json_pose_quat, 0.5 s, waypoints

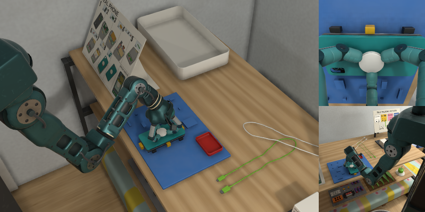R 472 -134 33, 0 0 -100, -48 88 0, 32, tips 0 -25 135, 21 12 135, -21 12 135. Base. Camera -262 -603 1041, 60 38 -70, 49 -87 -5
{"arm": {"position": [0.472, -0.134, 0.033], "rotation": [0.000, -0.247, 0.969, -0.002], "gripper": 0.032, "thumb": [0.000, -0.025, 0.135], "index": [0.021, 0.012, 0.135], "middle": [-0.021, 0.012, 0.135]}, "base": [0.000, 0.000, 0.000]}

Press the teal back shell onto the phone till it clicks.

{"arm": {"position": [0.472, -0.133, 0.030], "rotation": [0.001, -0.243, 0.970, 0.002], "gripper": 0.017, "thumb": [0.000, -0.019, 0.132], "index": [0.011, 0.005, 0.129], "middle": [-0.012, 0.005, 0.130]}}
